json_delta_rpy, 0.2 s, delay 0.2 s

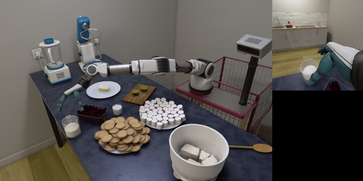R 1174 -334 138, 41 40 -82, 80 -59 12, 96, tips 15 -12 123, 21 106 124, 4 106 125, -13 107 122. Camera 1478 556 739, -56 -65 -51, -74 67 -5

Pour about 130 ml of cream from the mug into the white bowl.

{"arm": {"position": {"x": 2.5, "y": 2.2, "z": -5.1}}}
